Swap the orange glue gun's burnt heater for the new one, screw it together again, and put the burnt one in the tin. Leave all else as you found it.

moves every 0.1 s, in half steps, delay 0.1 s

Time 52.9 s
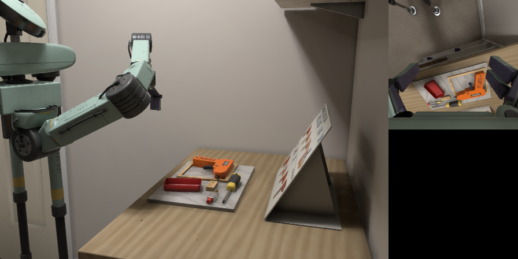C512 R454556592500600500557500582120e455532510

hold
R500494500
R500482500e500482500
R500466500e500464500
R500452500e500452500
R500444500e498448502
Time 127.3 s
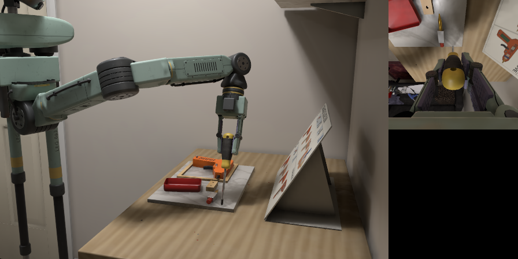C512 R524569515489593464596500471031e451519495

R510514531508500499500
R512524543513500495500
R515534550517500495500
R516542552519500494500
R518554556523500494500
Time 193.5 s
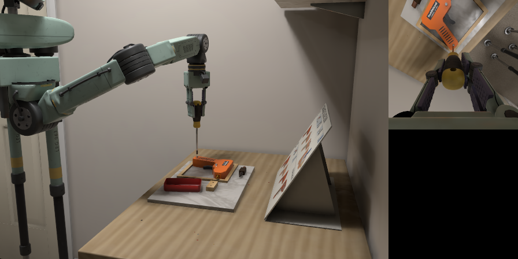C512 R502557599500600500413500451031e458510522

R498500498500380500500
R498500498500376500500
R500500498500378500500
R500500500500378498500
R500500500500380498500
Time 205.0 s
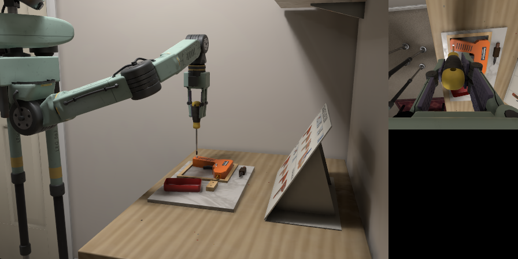C512 R502557599500600500597500474031e462521522

R502500500500376500500
R500498500500380498500
R500498502500378500500e500500502
R500500502500376500500e496488499
R502500502500378500500
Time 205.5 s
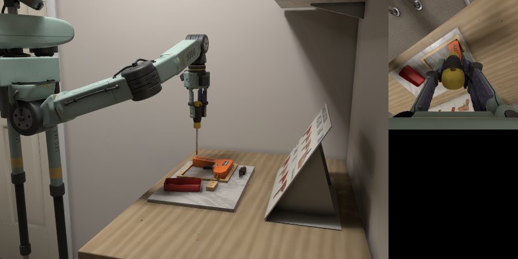C512 R502557599500600500567500574031e463522522

R502502500500386500500
R500510500500428500500
R498518500500470500500
R500516500
R500506500500498500500
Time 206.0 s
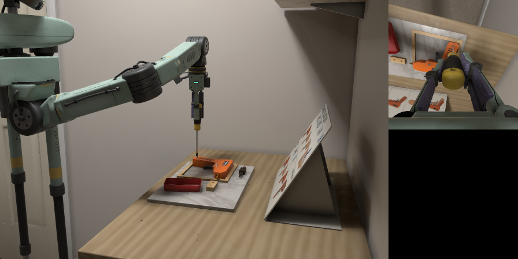C512 R502559599500600500508500600031e463524522

hold
hold
R502504500500550500500
R502504500500598500500
R502504498500622500500
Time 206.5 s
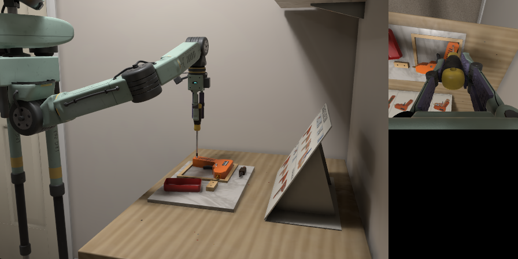C512 R502559599500600500529500596031e463523522

R500504498500624500500
R500504498500624500500
R500504498500626500500
R500504498500622500500
R498504500500624500500
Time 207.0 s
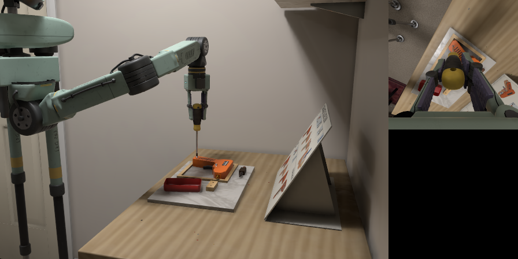C512 R502559599500600500595500531031e461518521

R498504500498626500500
R498504500498624502500
R500504500500622502500e496492501
R498504500500626502500e500500500
R498504502500626502500e502504502
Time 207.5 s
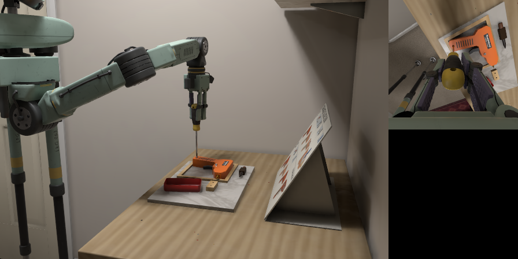C512 R502559599500600500563500423031e459512520

R498504502500624502500e502504502
R500504502500624502500
R500504502500622502500e502504502
R500504502500624502500e502504500
R500504502500624500500e500502500
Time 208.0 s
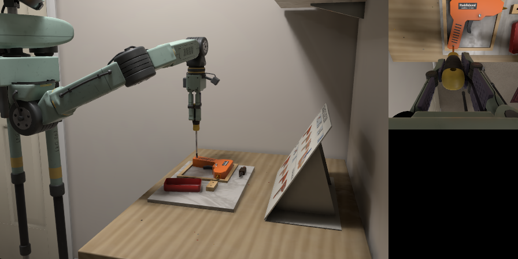C512 R502559599500600500471500404031e459512521

R500504502500622500500e502504500
R500504502500622500500
R502504500502624502500
R502504500502618502500
R502494500500574500500
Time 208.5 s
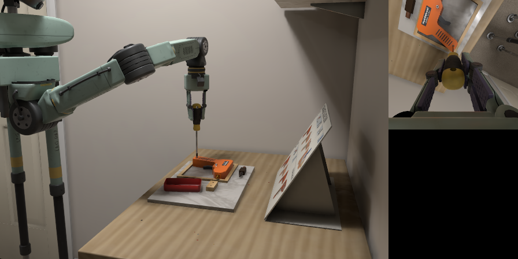C512 R502559599500600500400500492031e458510522

R500486502500524500500
R500484500500458500500
R498490498500408500500
R498500498500384500500e513532495
R500502500500380500500
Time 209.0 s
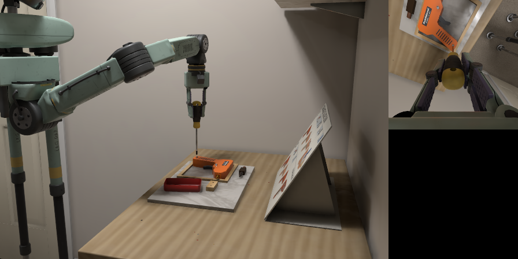C512 R502557599500600500404500471031e458509522

R500500500500380500500
R500498500500376500500
R498500498500376500500
R500500498500380500500e506514499
R500500498500380500500
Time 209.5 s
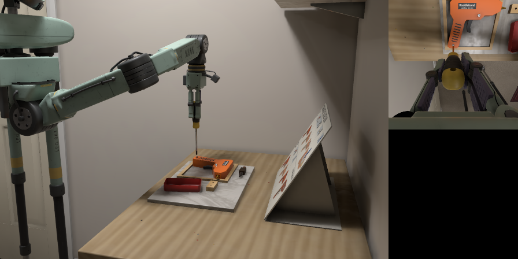C512 R502557599500600500481500402031e461517521

R500498500500378498500
R500500498500378498500
R500500498500378500500
R502500500500378500500
R502500500500380500500e500500502
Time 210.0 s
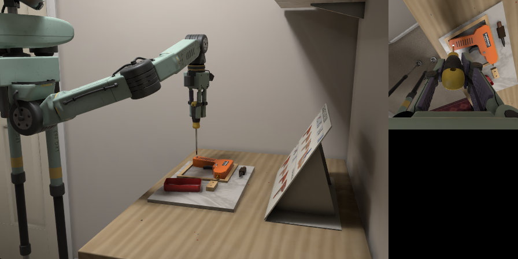C512 R502557599500600500577500436031e462521521

R502500500500376500500
R502500500500378500500
R500500502500378500500e500500502
R500500500500376498500e498490500
R500498500500378498500
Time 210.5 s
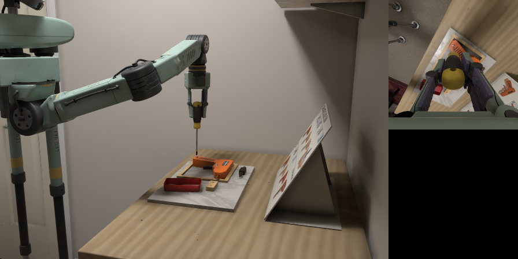C512 R502557599500600500596500529031e463522522

R502498500500378500500
R502500502498376500500e499494504
R500504502498386500500
R498510502500424500500e497496496
R500518500e501506494
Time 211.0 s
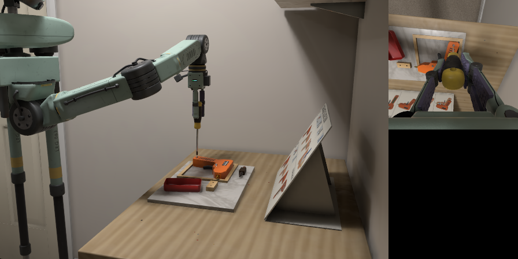C512 R502557599500600500514500599031e463521522

R500514500
R500506500500500500500
hold
hold
R500504498500546500500
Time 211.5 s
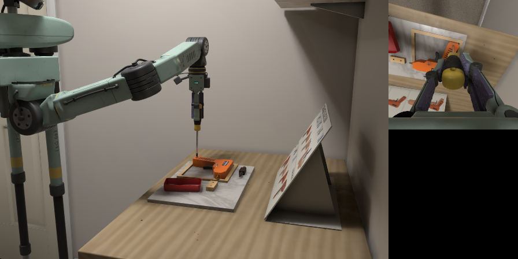C512 R502559599500600500508500600031e463522522

R500504498500592500500
R500504498500616500500
R500504498500616502500
R500504498500616500500
R500504498500618500500
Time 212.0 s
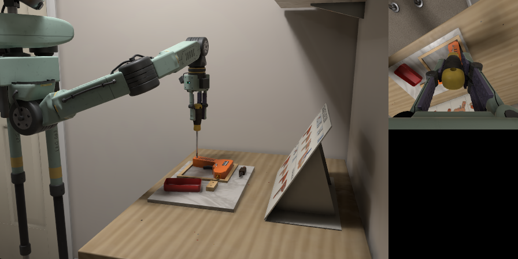C512 R502559599500600500577500564031e461519521

R500504500500618500500
R500504500500618502500
R498504500500618502500
R498504500500618500500e498496500
R498504500498618500500
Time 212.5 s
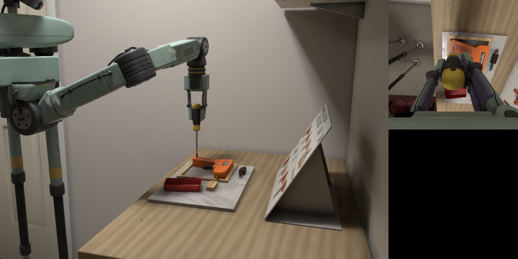C512 R502559599500600501594500467031e459513520

R500504500500618502500e500498502
R500504500500620502500e504508499
R498504500500612502500
R498504500500574502500
hold
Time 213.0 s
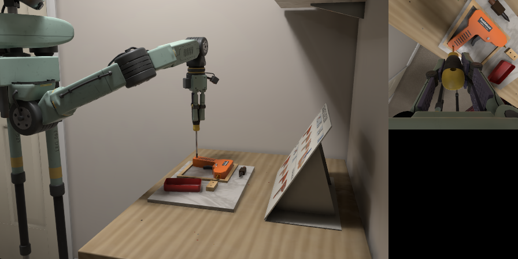C512 R502559599501600500526500404031e459513520

R500504500
hold
hold
R500504500500496500500
R500502500500488500500
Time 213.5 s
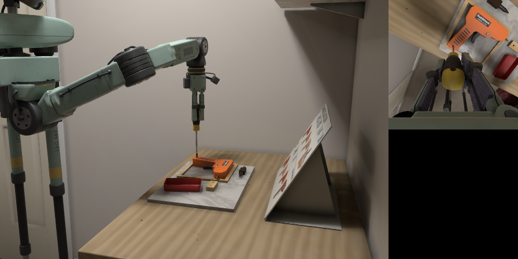C512 R502559599501600500522500402031e458512520

hold
R500498500
R498490500
R500482500500492500500
R505480493498452500500
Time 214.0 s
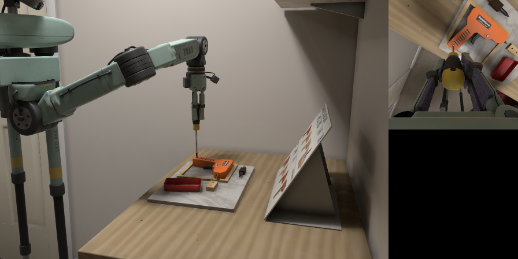C512 R502558599500600501527500404031e458512520

R513484483498410500500
R523490469500388500500
R530494456500384500500
R539494446500382500500
R544496441500382500500
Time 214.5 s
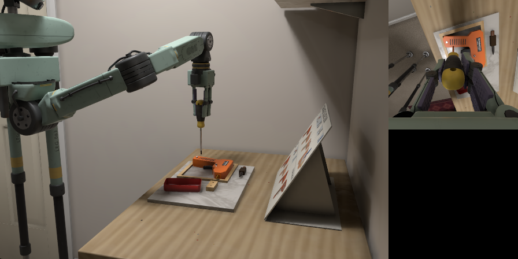C512 R507555592500600500590500456031e460516518

R546498439500384500500
R544500439498384498500
R542500443498380498500
R536502453498380500500e498506490
R528504464500380500500e497496492
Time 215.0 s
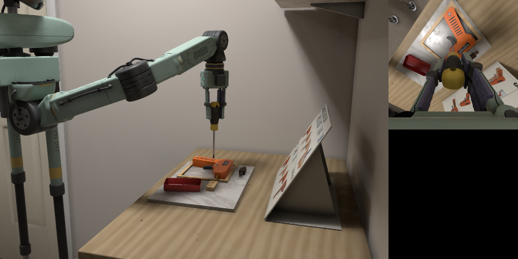C512 R518555577500600500583500556031e460521513

R518502478500380498500
R510502488500382498500
R502500498500390500500
R500500502500428500500
R500500502500470500500
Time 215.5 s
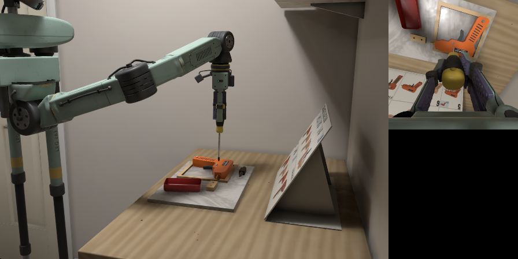C512 R521555572500600500498500600031e460522512

R500500500
hold
R498500500500500500500
R496502501500496500500
R492506499500490500500
R490508500500488500500
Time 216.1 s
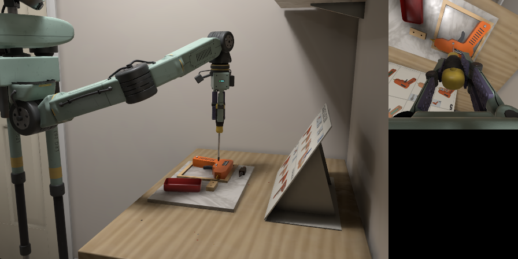C512 R521555573500600500492500600031e460523512

R490508500500490500500e494492489
R494512501500494500500e492488491
R498514500e495490493
R500512500e497496496
hold
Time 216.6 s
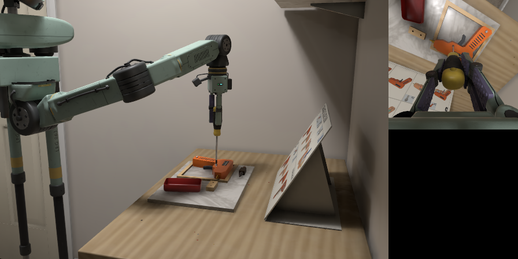C512 R519558573500600500484500599031e459522510

hold
hold
R500504500500548500500
R500504500500596500500
R500504498500622500500
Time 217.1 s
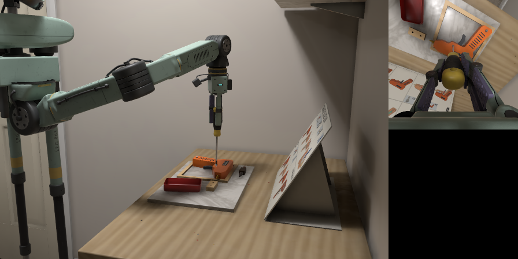C512 R519559573500600500495500600031e459521510

R500504498500624500500
R500504500500624500500
R500504500500624500500
R500504500500624502500
R500504500500622500500
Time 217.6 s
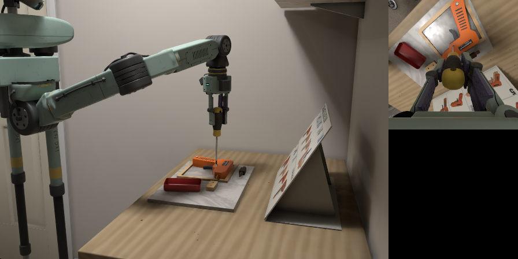C512 R519559572500600500580500561031e457517509

R498504500500622500500
R498504500500624500500
R500504500500624502500e498494500
R500504500500624502500
R500504502500626502500e498498500
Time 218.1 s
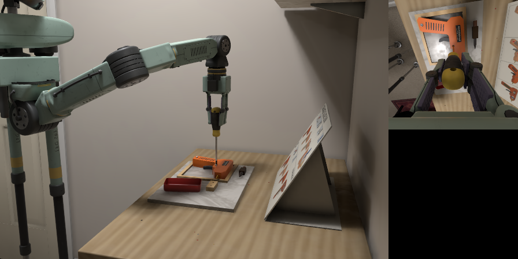C512 R519559572500600500586500449031e455512510

R498504502500626500500e502508498
R500504502500624500500
R500504500500624500500e502506498
R500504500502622500500e501506496
R500504500502622500500
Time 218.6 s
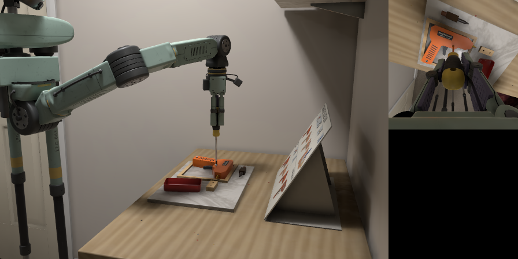C512 R519559573500600500493500400031e455512510

R502504502502622502500e502502502
R502504502500624502500e502504502
R502504502500622500500
R500504500500616500500e502506498
R500494500500576500500
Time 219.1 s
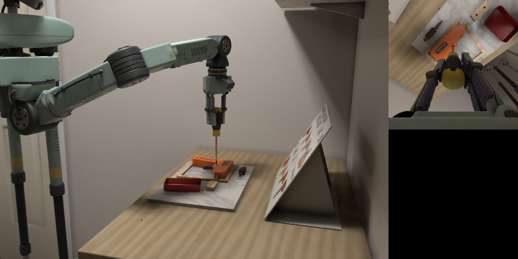C512 R519559573500600500409500459031e455511510

R500486500500520500500
R500484500500458500500
R498490500500408500500
R500498500500382500500
R500500500500376500500
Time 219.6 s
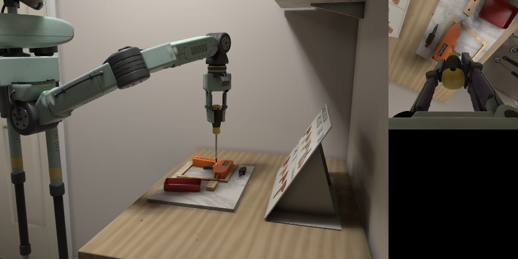C512 R519556573500600500408500461031e456513510

R500500500500378500500
R500500500500378500500
R500500500500378500500
R500500500500378500500
R500500500500378500500
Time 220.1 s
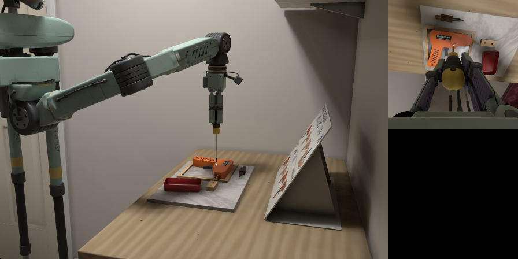C512 R519557573500600500492500400031e458518510

R500500500500380500500
R500500498500378500500
R500500498500376500500
R500500500500378500500
R500498500500380500500e500498502
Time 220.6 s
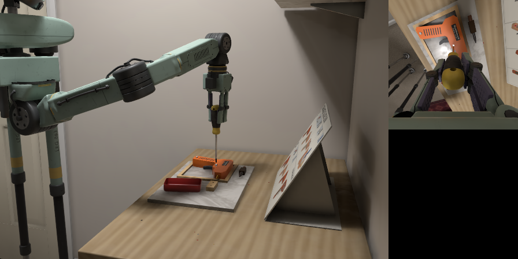C512 R519557572500600500579500439031e459522510

R500500500500380500500e496490499
R502500500500376500500
R502500500500376500500
R502500500500380500500
R500500500500380500500e498494500
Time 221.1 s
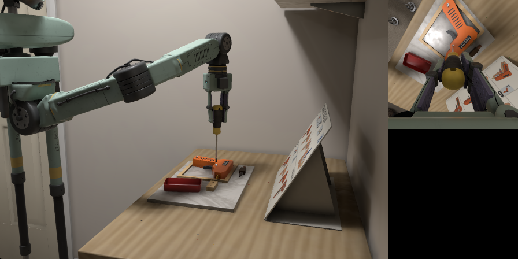C512 R519557572500600500586500551031e460522510

R500500500500378500500
R500498500500376498500
R500500500500384500500
R500510500500424500500
R500518502500470500500
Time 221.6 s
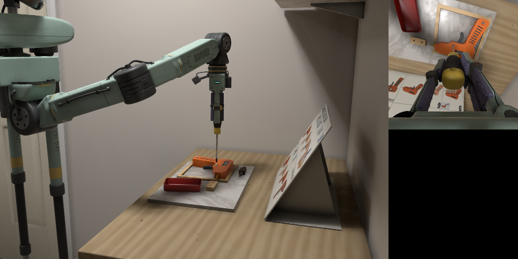C512 R519557572500600500498500600031e460523510

R500516500
hold
hold
R500504500
R500504500500508500500
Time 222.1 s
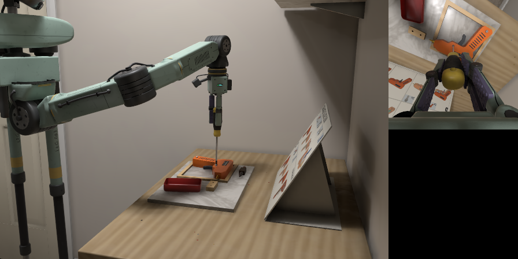C512 R519559572500600500484500599031e460525510

R500504500500548500500
R500504500500594500500
R500504500500618502500
R500504500500622502500
R500504500500622500500
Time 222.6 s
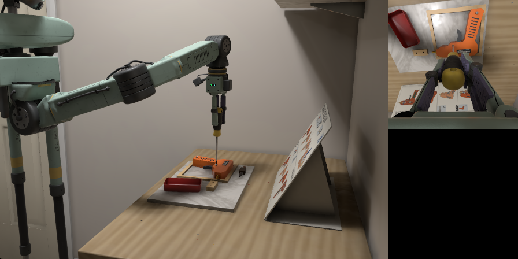C512 R519559572500600500537500593031e460523510

R498504500500622500500
R498504498500624500500
R500504500500624500500
R500504500500626500500
R500504500500624500500
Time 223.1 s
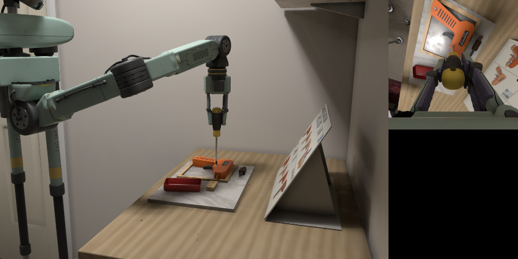C512 R519559572500600500599500511031e458519509

R498504500500624500500e490476500
R500504500500624500500
R500504502500624500500
R500504502500622500500
R500504502500622500500e498498498
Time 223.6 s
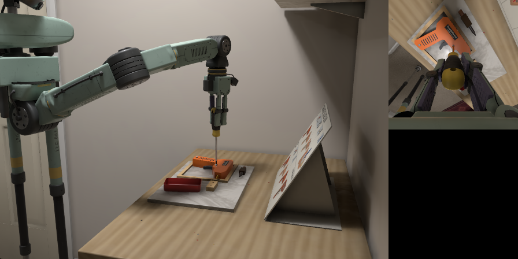C512 R519559572500600500555500417031e456513510

R500504500500624500500
R500504500500624500500e500502498
R500504500500622500500e502506498
R502504500500624500500
R502504500500622500500e502504500
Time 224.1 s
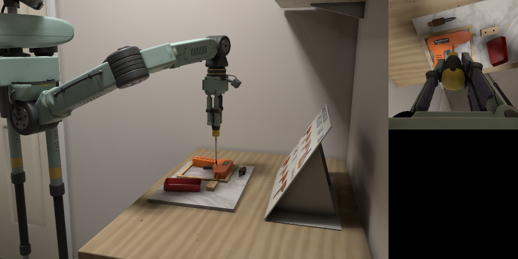C512 R519559573500600500443500418031e455512510

R502504500500624500500
R502504500500616500500
R502494500500576500500
R500486500500524500500
R500484500500458500500e504508501
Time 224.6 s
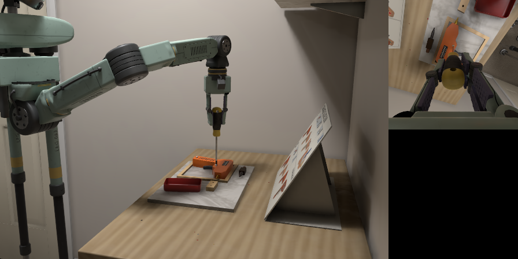C512 R519558573500600500400500490031e455510510

R498490500500408500500
R500500500500384500500
R500500500500378500500
R498500500500376498500
R498500500500378498500
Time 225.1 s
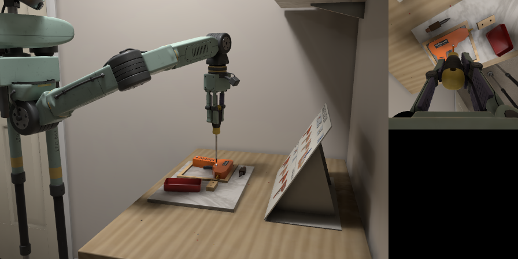C512 R519557573500600500442500418031e456514510

R500500498498380500500
R500500500498378500500e504510501
R500500500500378500500
R500498500500378500500
R500500500500378500500
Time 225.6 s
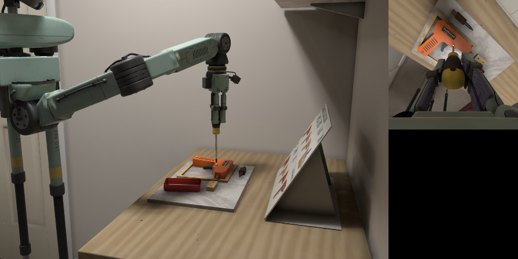C512 R519557572500600500545500411031e458518510

R500500500500378500500
R500500500500378500500
R502500500500378500500
R502500500500378500500
R500500500498380500500e498496502
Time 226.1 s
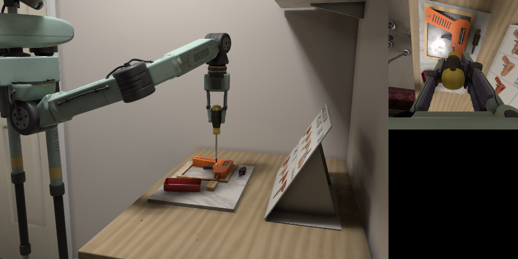C512 R519557572500600500599500488031e459522510

R500500500498378500500
R500498500500378500500
R502498500500378500500
R500500500500378500500e500500500
R500500502500378500500e496486501
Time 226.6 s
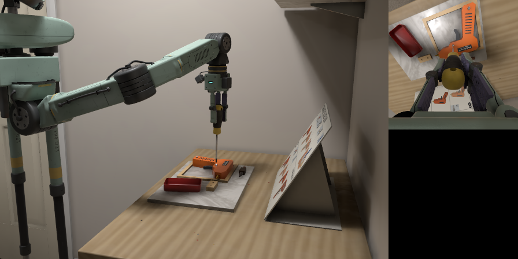C512 R519557572500600500548500588031e460523510

R500500500500386500500
R500510500500426500500
R500520500500470500500
R500516500
hold
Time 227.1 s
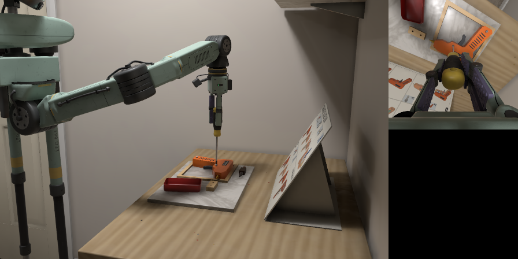C512 R519559573500600500484500599031e460523510

hold
R500504500500550500500
R500504500500598500500
R500504500500620500500
R500504500500622500500
